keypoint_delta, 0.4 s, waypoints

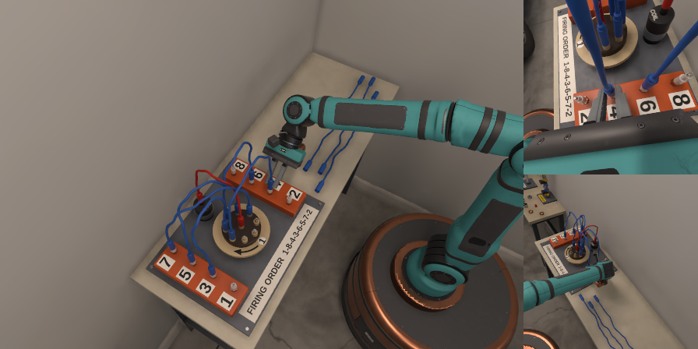R 48 919 561, -34 76 -56, -86 -1 52, 16. Camera 1014, 2 84 54, 100 -2 0

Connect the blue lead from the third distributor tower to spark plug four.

R498504498489503510515504494
